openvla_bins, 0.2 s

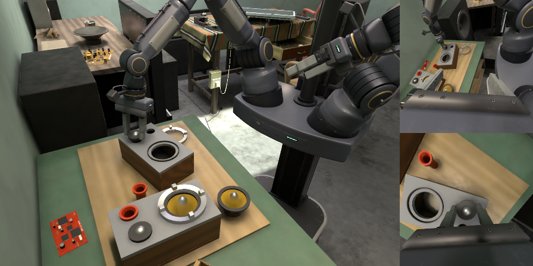R -208 1 860, -9 91 41, -92 -24 32, 47. L 262 -155 690, -69 31 66, 66 -11 74, 110. Camera 632, 1 -81 -59

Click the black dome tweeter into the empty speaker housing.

128 135 133 128 127 128 86 128 128 128 128 128 128 255
